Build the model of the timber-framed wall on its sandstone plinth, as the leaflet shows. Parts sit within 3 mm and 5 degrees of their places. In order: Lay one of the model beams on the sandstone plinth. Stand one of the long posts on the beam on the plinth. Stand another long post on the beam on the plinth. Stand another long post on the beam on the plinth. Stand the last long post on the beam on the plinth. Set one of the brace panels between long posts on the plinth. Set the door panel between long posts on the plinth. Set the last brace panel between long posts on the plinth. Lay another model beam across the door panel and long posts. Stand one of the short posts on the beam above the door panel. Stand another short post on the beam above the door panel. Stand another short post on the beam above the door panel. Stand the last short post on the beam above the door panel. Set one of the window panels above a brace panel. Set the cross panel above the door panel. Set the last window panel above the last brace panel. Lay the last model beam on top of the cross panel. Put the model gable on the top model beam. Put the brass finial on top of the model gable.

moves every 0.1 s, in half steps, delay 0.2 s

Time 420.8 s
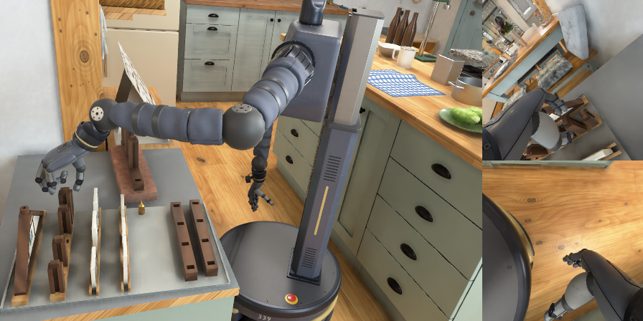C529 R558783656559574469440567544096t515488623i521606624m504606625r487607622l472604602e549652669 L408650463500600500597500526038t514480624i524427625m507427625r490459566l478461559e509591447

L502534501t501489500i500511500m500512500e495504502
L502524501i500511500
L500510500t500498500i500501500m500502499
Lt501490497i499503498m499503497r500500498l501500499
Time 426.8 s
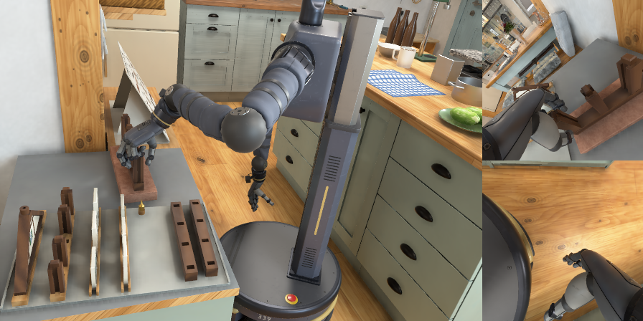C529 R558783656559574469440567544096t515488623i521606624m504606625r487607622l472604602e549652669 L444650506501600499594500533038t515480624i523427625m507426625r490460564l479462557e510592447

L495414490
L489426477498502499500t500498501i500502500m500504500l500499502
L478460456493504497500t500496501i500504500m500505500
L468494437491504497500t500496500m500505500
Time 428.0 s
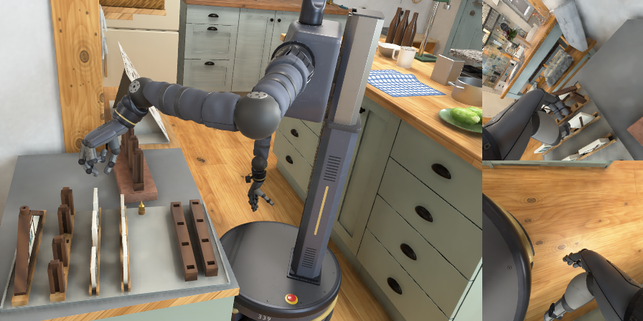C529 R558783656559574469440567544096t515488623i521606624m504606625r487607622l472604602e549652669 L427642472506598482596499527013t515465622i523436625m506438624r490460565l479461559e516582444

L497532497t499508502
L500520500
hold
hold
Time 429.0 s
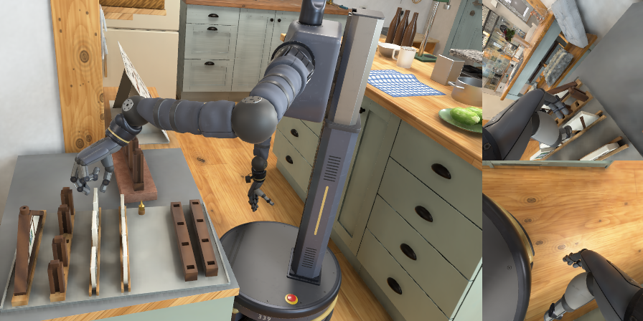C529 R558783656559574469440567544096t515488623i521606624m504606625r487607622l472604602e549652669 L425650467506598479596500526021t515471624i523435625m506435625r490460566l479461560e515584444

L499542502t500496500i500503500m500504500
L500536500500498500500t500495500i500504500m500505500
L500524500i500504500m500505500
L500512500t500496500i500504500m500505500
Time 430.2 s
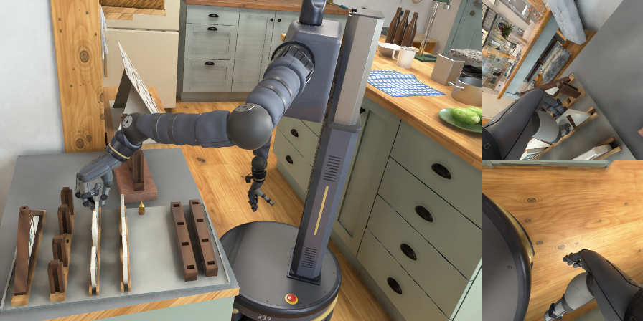C529 R558783656559574469440567544096t515488623i521606624m504606625r487607622l472604602e549652669 L425661467506598479596500527006t515467625i524446626m506445625r490460566l479461560e513589445

L500480500i499505498r500500497
L501460503500502500500t501488496m499507497r500500497l501499497
L500436511500512500500m499508496r500500497
L500418523500524500500r500500497l500500498
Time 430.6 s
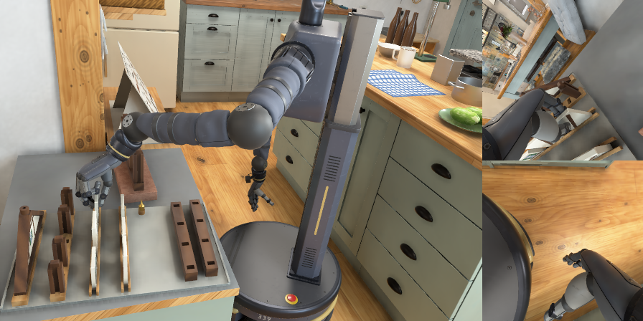C529 R558783656559574469440567544096t515488623i521606624m504606625r487607622l472604602e549652669 L425660467506598479596500527003t515464624i524445625m507445626r490460564l479461557e513588445

L501416537500542500500r500500497l500500498
L502428552500556500500
L504444559500564500500r500499497l500499498
L503452561500566500500
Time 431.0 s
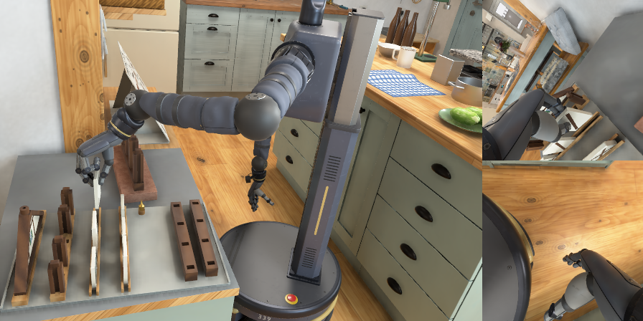C529 R558783656559574469440567544096t515488623i521606624m504606625r487607622l472604602e549652669 L425644472502598478600500510003t516464624i524445625m507446625r490460560l479460554e517581444

L502456558500568500500
L502458558501568498500r500499499l500499499
L502458556501566498500
L502460558502566501500
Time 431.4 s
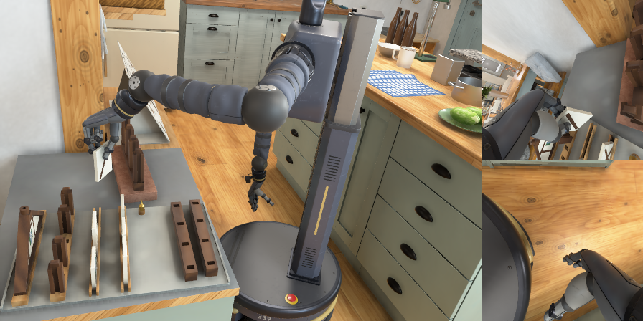C529 R558783656559574469440567544096t515488623i521606624m504606625r487607622l472604602e549652669 L425633485492597479593500462003t516464624i524445625m507446625r490459557l478459552e519577443

L502462558502568501500r500499499
L501464560500568500500e457534512
L501468560500568500500
L500470562500568500500
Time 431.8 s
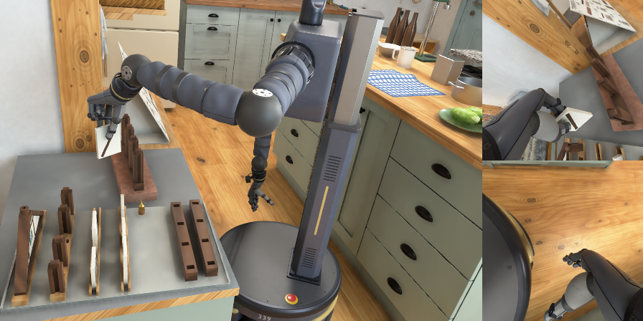C529 R558783656559574469440567544096t515488623i521606624m504606625r487607622l472604602e549652669 L425625497483598486564500423003t516464624i524445625m507446625r490458557l478458551e515581444

L500476562500566500500
L500478564500566500500
L501484566500566500500
L501488566500566500500
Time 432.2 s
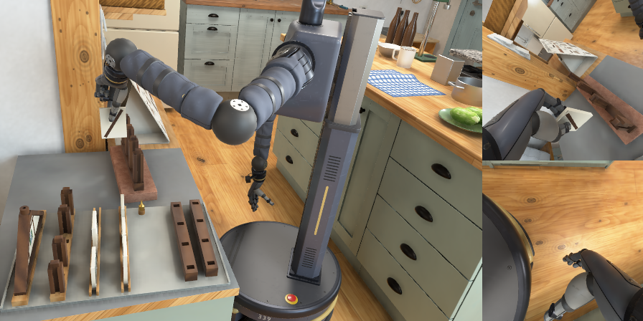C529 R558783656559574469440567544096t515488623i521606624m504606625r487607622l472604602e549652669 L425618511478598496520500402003t516464624i524445625m507446625r490458556l478458551e503590450

L498492568498566499500
L498494568498566499500e425510570
L499496570500566500500
L499498570500566500500
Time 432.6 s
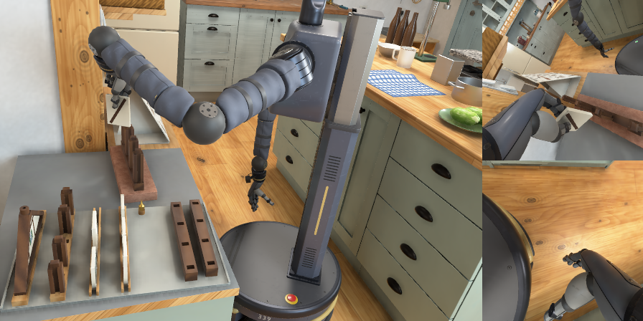C529 R558783656559574469440567544096t515488623i521606624m504606625r487607622l472604602e549652669 L425616525479598506471500404003t516464624i524445625m507446625r490458556l478458551e487597462

L499500572500566500500
L499500572500566500500e445476580
L500504564500560500500e454458566
L499508553499550502500e465458555
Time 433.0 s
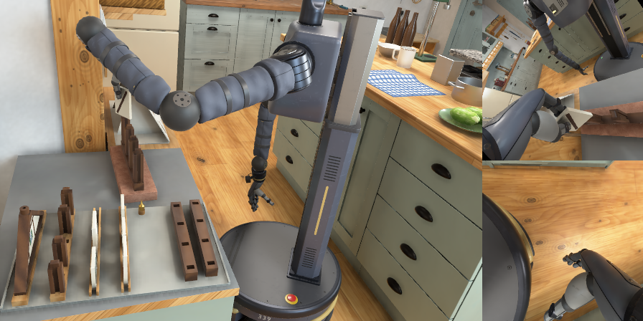C529 R558783656559574469440567544096t515488623i521606624m504606625r487607622l472604602e549652669 L425615541484598516429500430003t516464624i524445625m507446625r490458556l478458551e472597479

L499520536499532502500e480476535
L499528519500518500500i499504499m499509496r499499499e492488516
L500528506e500494500
L502520501e502498494
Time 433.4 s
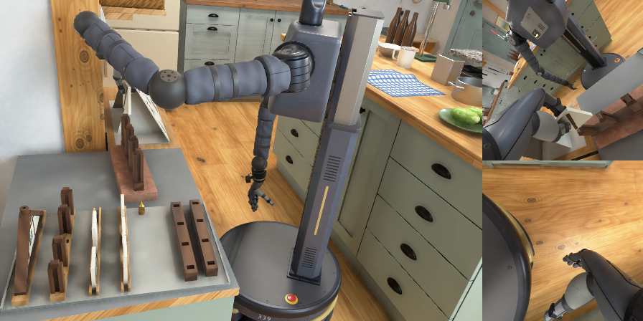C529 R558783656559574469440567544096t515488623i521606624m504606625r487607622l472604602e549652669 L425617553491598520408499460003t516464624i524445625m507446625r490458556l478458551e465590491

L500508500
L500502500
hold
hold
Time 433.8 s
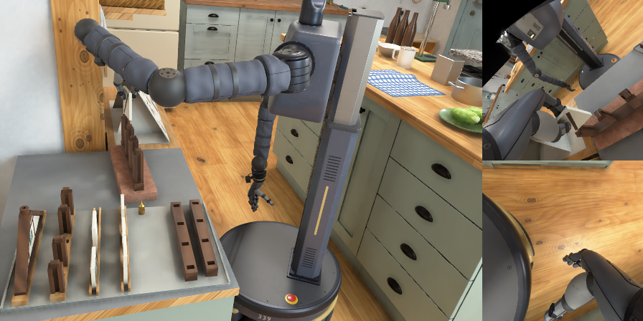C529 R558783656559574469440567544096t515488623i521606624m504606625r487607622l472604602e549652669 L426622553492598520407500463003t516464624i524444626m507447625r489457556l478458551e465589491

hold
L501498498500508500500
L499498497502514501500
L499500497502514501500t499489497i499505498
L500500496500514500500e498490506
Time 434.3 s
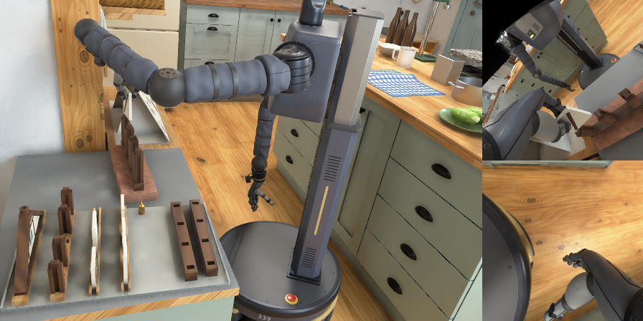C529 R558783656559574469440567544096t515488623i521606624m504606625r487607622l472604602e549652669 L426622553492598520406500465003t516464624i524444626m507447625r489457556l478458551e464589492

L501500496500512500500
L501498498500508500500e497484503
Le497488501
hold
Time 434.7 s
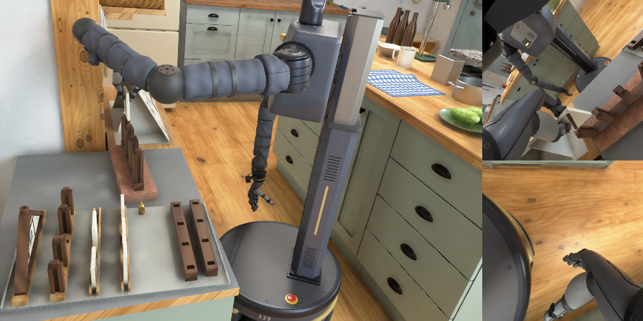C529 R558783656559574469440567544096t515488623i521606624m504606625r487607622l472604602e549652669 L425622553494597522403500474003t516465625i524445625m507447625r489457556l478458551e464588493

hold
L500500500
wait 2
L502502501501498503500
L504506501502496507500
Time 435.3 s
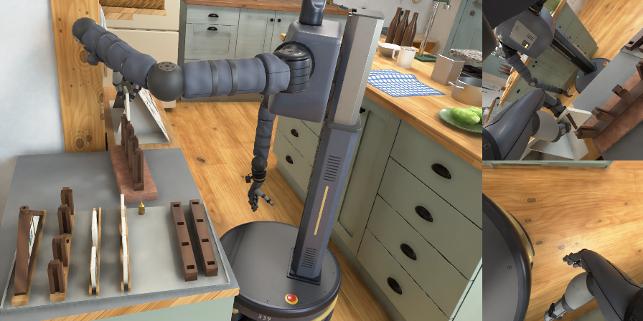C529 R558783656559574469440567544096t515488623i521606624m504606625r487607622l472604602e549652669 L425622553494597522403500476003t516465625i524445625m507447625r489457556l478458551e463586493

L504508500500496506500
L503508499500498504500
L500510500
L500510500500500500500
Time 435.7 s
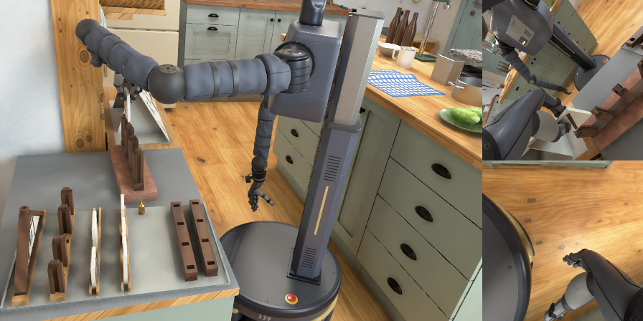C529 R558783656559574469440567544096t515488623i521606624m504606625r487607622l472604602e549652669 L426623553490597522404496473003t516465625i524445625m507447625r489457556l478458551e464587491

L500510500
L500510500
L500510500
L500510500t499488496i500503499m499508495
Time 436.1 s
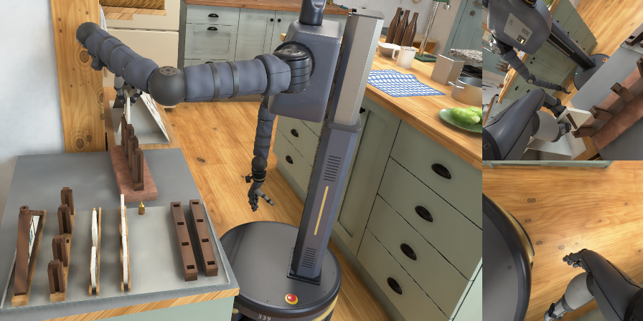C529 R558783656559574469440567544096t515488623i521606624m504606625r487607622l472604602e549652669 L426625553490597522404496473003t516465625i524445625m507447625r489457556l478458551e465588491

L500510500
L500510500
L500508500
hold
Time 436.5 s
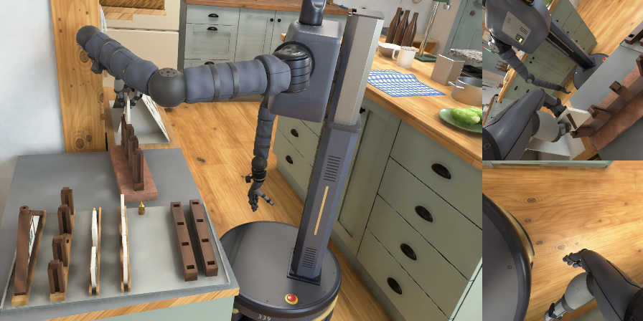C529 R558783656559574469440567544096t515488623i521606624m504606625r487607622l472604602e549652669 L426627553490597522404496473003t516464625i524445625m507447625r489457556l478458551e465589491

hold
hold
L502514501
L502532501
L500544500
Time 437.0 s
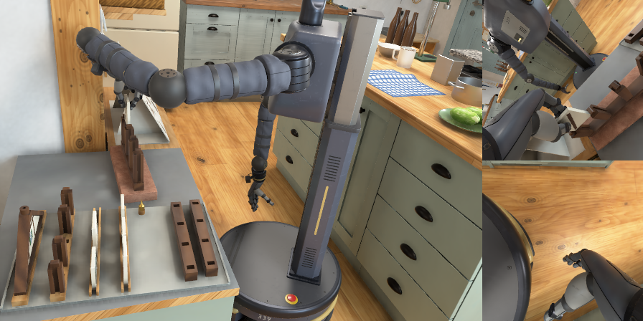C529 R558783656559574469440567544096t515488623i521606624m504606625r487607622l472604602e549652669 L426628553490597522404496473003t516464625i524445625m507447625r489457556l478458551e465590491

L498546499
L500548500e502514501
L500548500
L501544498
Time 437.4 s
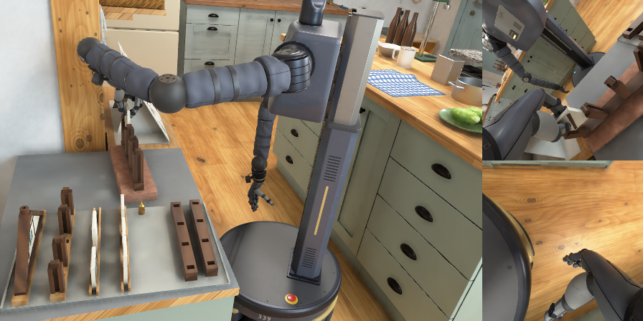C529 R558783656559574469440567544096t515488623i521606624m504606625r487607622l472604602e549652669 L426636553490597522404496473003t516464625i524445625m507447625r489457556l478458551e466593491

L502544501
L500534500
L500524500
L500512500
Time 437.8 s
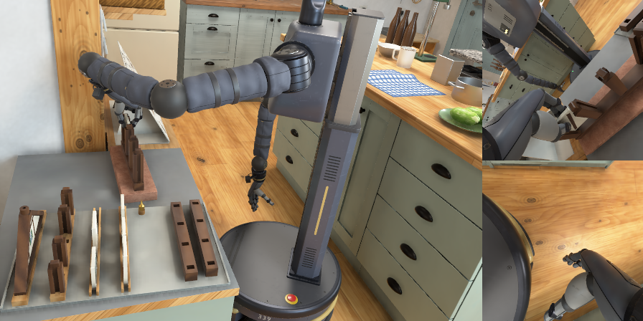C529 R558783656559574469440567544096t515488623i521606624m504606625r487607622l472604602e549652669 L426646553490597522404496473003t516464625i524445625m507447625r489457556l478458551e466597491

hold
hold
L500500500t500494498i499502499m499504498
Lt501500500i500501500m500501500
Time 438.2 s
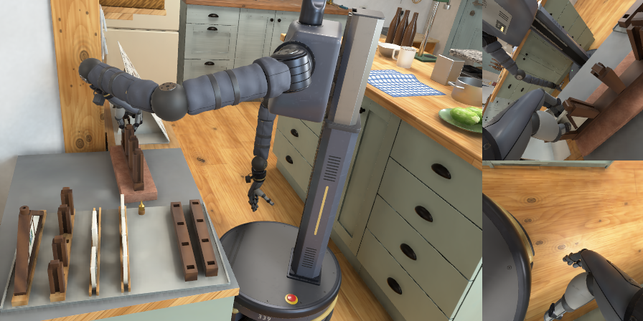C529 R558783656559574469440567544096t515488623i521606624m504606625r487607622l472604602e549652669 L426649553490597522404496473004t516465625i524445625m507447625r489457556l478458551e466598491

Lt500501500i500498500m500498500
Lt500502500i500497500m500497500
Lt500503500i500496500m500496500
Lt500507500i500492500m500491500r500501502l500500502
Lt499505500m500491500r501503503l500500503
Lr500501505l500501504
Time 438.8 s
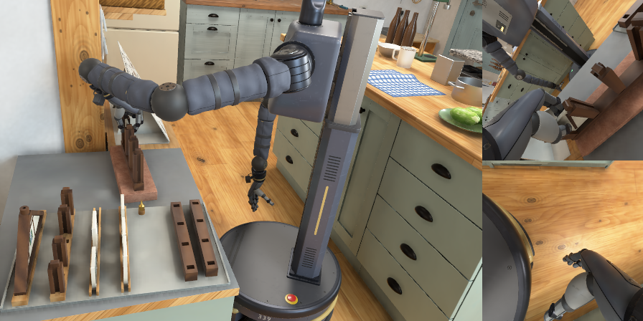C529 R558783656559574469440567544096t515488623i521606624m504606625r487607622l472604602e549652669 L426649553490597522404496473011t516468625i524441625m507443625r489457556l478458551e466598491

Lr500501503l501503504
L500496500m499499500r500500502l501502504
L500480500r500500502
L501458498r500500502
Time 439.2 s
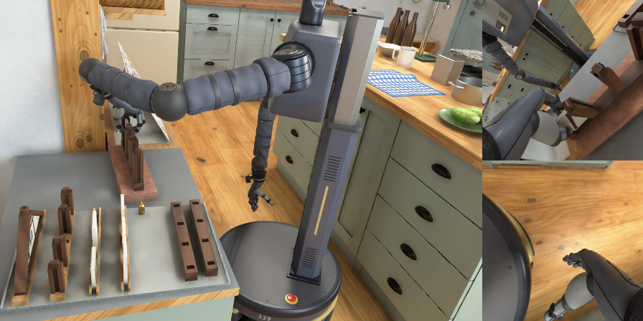C529 R558783656559574469440567544096t515488623i521606624m504606625r487607622l472604602e549652669 L426649553490597522404496473022t515472625i524435625m507435625r490459561l478461556e466598491

L502432494500496500500r500500502l501500502
L503412486500490500500r500500502e502460477
L508412467501476498500r500500502e516460452
L515426444502460494500r500500502
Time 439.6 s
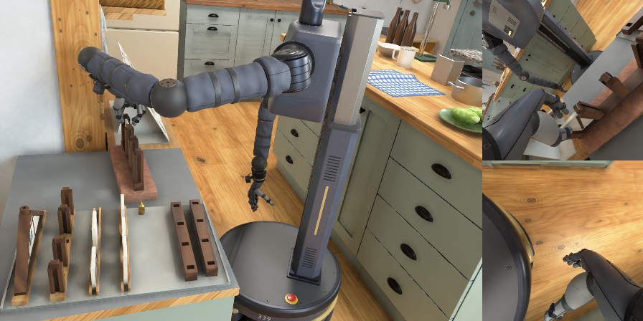C529 R558783656559574469440567544096t515488623i521606624m504606625r487607622l472604602e549652669 L426639552489597522404496471022t515472625i524435625m506435625r490459563l479461559e466595490

L519456422505446493500
L522484408505436493500
L524504402503432491500
L523510404503432491500
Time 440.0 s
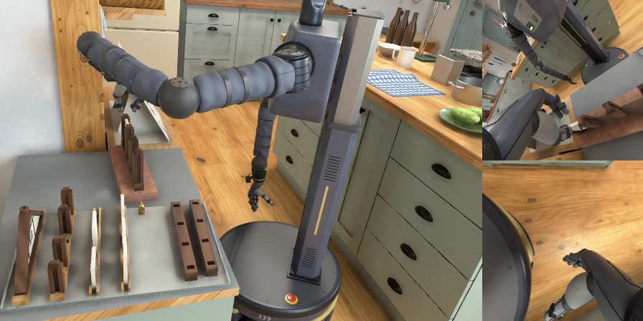C529 R558783656559574469440567544096t515488623i521606624m504606625r487607622l472604602e549652669 L429626539486597520418500442022t515472625i524435625m506435625r490459565l479461560e473589476

L522512406505434493500
L522512406505434493500
L523510404503432493500
L521510403503432493500
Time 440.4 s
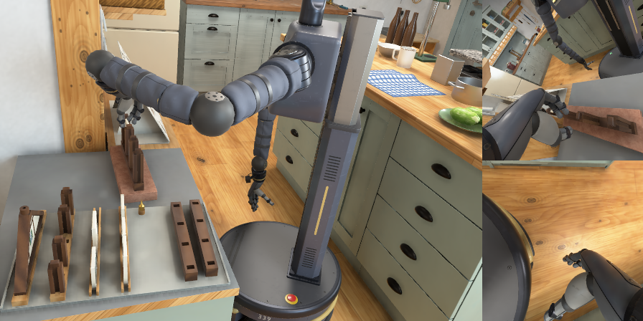C529 R558783656559574469440567544096t515488623i521606624m504606625r487607622l472604602e549652669 L434628518483597515456506410022t515472625i524435625m506435625r490459565l479461560e493588456

L520512405505434493500
L520512405505434491500
L521512403503432493500
L523512404503432493500e587460485
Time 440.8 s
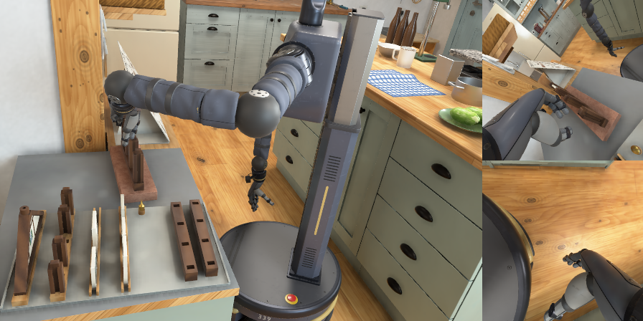C529 R558783656559574469440567544096t515488623i521606624m504606625r487607622l472604602e549652669 L438630497483598509505510401022t515472625i524435625m506435625r490459565l479461560e516581444

L522512406503432493500
L520512405505432493500
L520514405503434493500
L520512405503434493500
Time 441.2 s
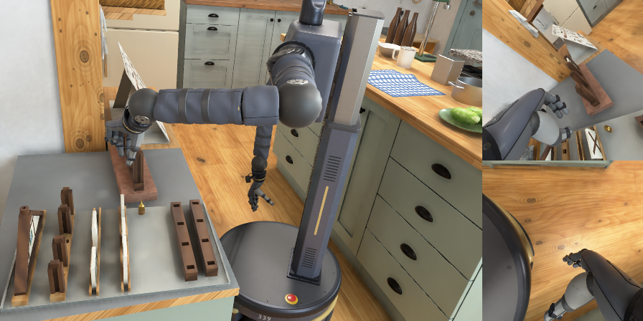C529 R558783656559574469440567544096t515488623i521606624m504606625r487607622l472604602e549652669 L443633476486599503554510416022t515472625i524435625m506435625r490459565l479461560e534572441

L520510405503432493500
L521510403503432493500
L521512403503432493500
L519512403503432493500
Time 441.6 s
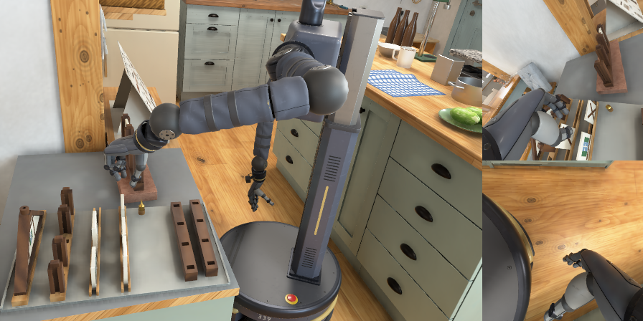C529 R558783656559574469440567544096t515488623i521606624m504606625r487607622l472604602e549652669 L447635456491600500588508453022t515472625i524435625m506435625r490459565l479461560e545564442

L519512404503434493500
L517514408503436493500
L516528423502444494500
L511544442501458496500
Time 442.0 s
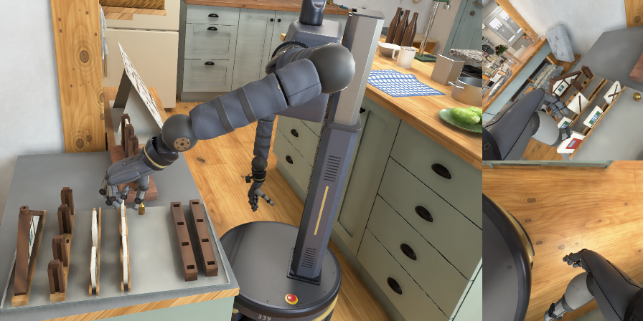C529 R558783656559574469440567544096t515488623i521606624m504606625r487607622l472604602e549652669 L452638435497600499600503500022t515472625i524435625m506435625r490459565l479461560e547554445

L506550466501476496500
L503544486501490498500
L501532496
L503520499
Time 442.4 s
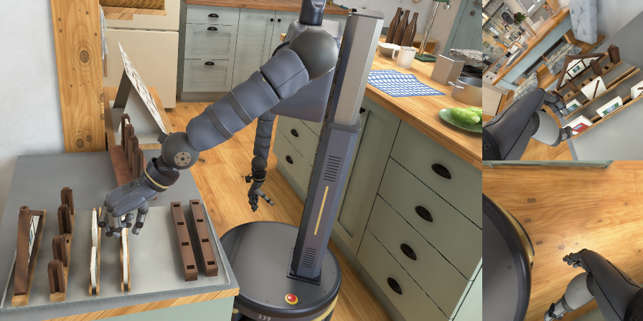C529 R558783656559574469440567544096t515488623i521606624m504606625r487607622l472604602e549652669 L454647425500600501596500526022t515472625i524435625m506435625r490459565l479461560e538548446

hold
L500502500
hold
hold
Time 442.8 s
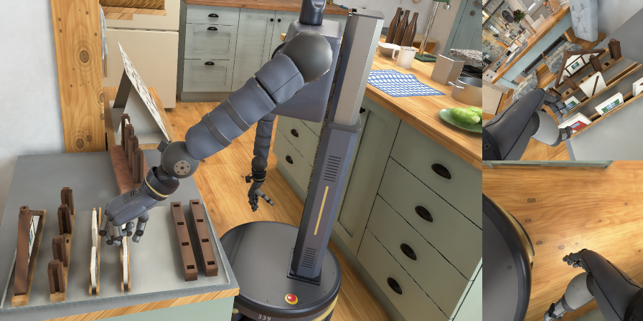C529 R558783656559574469440567544096t515488623i521606624m504606625r487607622l472604602e549652669 L454651424500600500596500527022t515472625i524435625m506435625r490459565l479461560e535550446

hold
L497514501
L496530500
L496540500
L498542499t500494499i500504500m500504500
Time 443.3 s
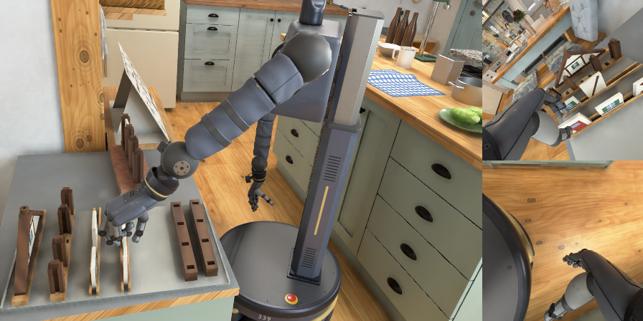C529 R558783656559574469440567544096t515488623i521606624m504606625r487607622l472604602e549652669 L454652424500600500596500527022t515472625i524435625m506435625r490459565l479461560e534550446

L500534500t500493499i500505500
L500522500t500494500i500505500m500504500
L500510500t500496500i499505500m500505500
Lt500497500i499505500
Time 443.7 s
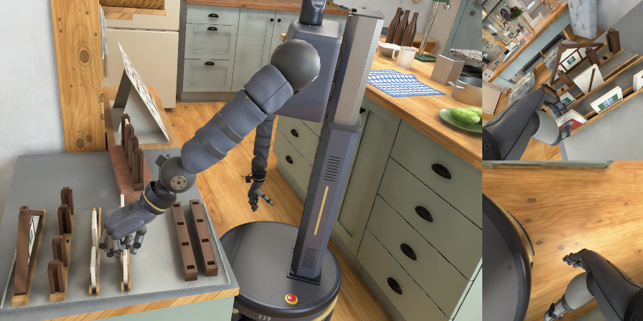C529 R558783656559574469440567544096t515488623i521606624m504606625r487607622l472604602e549652669 L454660424500600500596500527013t515467624i524439625m506438625r490459565l479461560e529555445

Lt500496500i500505500m500505500
Lt500496500i500506500m500505500
Lt500501500i500501500m500505500
Lt500496498i499503498m500501499
